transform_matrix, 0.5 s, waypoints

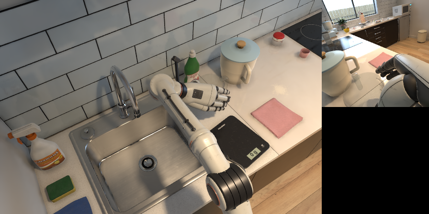R 318 -664 1034, -9 -70 -71, -99 13 0, 136, tips 21 -16 175, 30 149 177, 6 149 178, -18 150 173, -40 147 146. Camera 274 123 1895, 20 -59 -78, -97 -25 -6
matrix: -0.092 -0.992 -0.085 0.318 -0.706 0.125 -0.697 -0.664 0.702 -0.004 -0.712 1.034; gripper: 0.136; thumb: 0.021 -0.016 0.175; index: 0.030 0.149 0.177; middle: 0.006 0.149 0.178; ring: -0.018 0.150 0.173; little: -0.040 0.147 0.146

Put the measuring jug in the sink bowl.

matrix: -0.088 -0.993 -0.079 0.315 -0.703 0.118 -0.701 -0.683 0.706 -0.006 -0.709 1.015; thumb: 0.021 -0.015 0.175
